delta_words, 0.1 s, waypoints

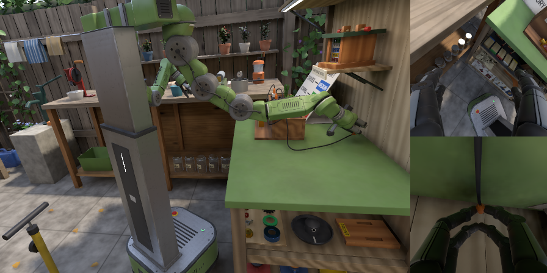R 622 403 909, 78 58 24, -29 0 96, 9, tips 18 -8 146, 18 16 147, -18 5 145, -18 -6 145. L -119 324 1594, 59 81 -1, 42 -32 -85, 126, tips 18 74 147, 18 -74 147, -18 -74 147, -18 74 147. Base. Camera 451, -4 38 92, 100 9 0

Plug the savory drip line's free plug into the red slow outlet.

R left 110 up 70 near 20 tipleft 1 close 9t500519490i500470485m500475484r500524485 L left 1 away 1 tipaway 0 B499500500
